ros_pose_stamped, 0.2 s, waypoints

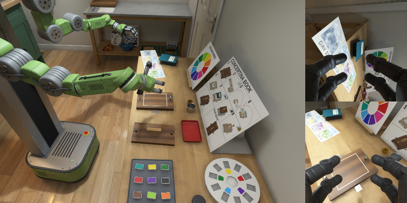R 734 -54 998, 30 75 -59, 93 -37 0, 50, tips 18 -33 147, 18 33 146, -18 33 146, -18 -33 146. L 490 599 926, 91 -16 -38, 37 -7 93, 30, tips 18 23 147, 18 -23 147, -18 -23 147, -18 23 146. Base. Camera 817 -756 1539, -9 73 -68, 99 15 3
right_pose: {position: {x: 0.7336, y: -0.0543, z: 0.9983}, orientation: {x: -0.739, y: -0.500, z: -0.375, w: 0.251}}
right_gripper: {position: 0.0496}
right_thumb: {thumb_x: 0.0184, thumb_y: -0.0330, thumb_z: 0.1465}
right_index: {index_x: 0.0184, index_y: 0.0326, index_z: 0.1463}
right_middle: {middle_x: -0.0184, middle_y: 0.0326, middle_z: 0.1463}
right_ring: {ring_x: -0.0184, ring_y: -0.0328, ring_z: 0.1465}
left_pose: {position: {x: 0.4903, y: 0.5992, z: 0.9261}, orientation: {x: 0.635, y: 0.535, z: 0.360, w: 0.426}}
left_gripper: {position: 0.0300}
left_thumb: {thumb_x: 0.0184, thumb_y: 0.0229, thumb_z: 0.1466}
left_index: {index_x: 0.0184, index_y: -0.0231, index_z: 0.1468}
left_middle: {middle_x: -0.0184, middle_y: -0.0231, middle_z: 0.1468}
left_ring: {ring_x: -0.0184, ring_y: 0.0229, ring_z: 0.1465}
base: {forward: 0.0000, left: 0.0000, turn_left: 0.000}

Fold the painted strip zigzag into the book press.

right_pose: {position: {x: 0.7330, y: -0.0544, z: 0.9796}, orientation: {x: -0.740, y: -0.500, z: -0.374, w: 0.251}}
right_gripper: {position: 0.0500}
right_thumb: {thumb_x: 0.0184, thumb_y: -0.0332, thumb_z: 0.1466}
right_index: {index_x: 0.0184, index_y: 0.0331, index_z: 0.1464}
right_middle: {middle_x: -0.0184, middle_y: 0.0332, middle_z: 0.1464}
right_ring: {ring_x: -0.0184, ring_y: -0.0331, ring_z: 0.1465}
left_pose: {position: {x: 0.4907, y: 0.5996, z: 0.9082}, orientation: {x: 0.635, y: 0.535, z: 0.360, w: 0.426}}
left_gripper: {position: 0.0301}
left_index: {index_x: 0.0184, index_y: -0.0231, index_z: 0.1470}
left_middle: {middle_x: -0.0184, middle_y: -0.0230, middle_z: 0.1469}
left_ring: {ring_x: -0.0184, ring_y: 0.0231, ring_z: 0.1470}
base: {forward: 0.0000, left: 0.0001, turn_left: 0.000}
